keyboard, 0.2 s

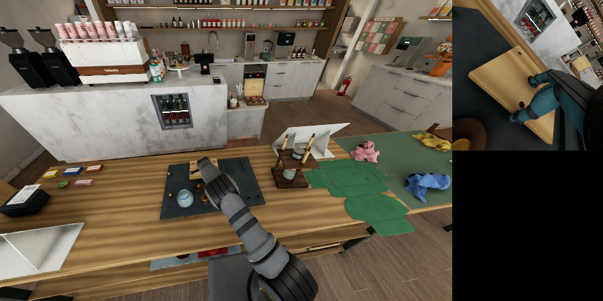R -136 735 621, 0 100 0, -15 0 99, 64, tips 13 2 105, 19 79 106, 6 79 105. Base. Head -9 41. Camera 1571, 0 66 75, 100 0 0

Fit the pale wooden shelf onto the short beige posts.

> r9 x16
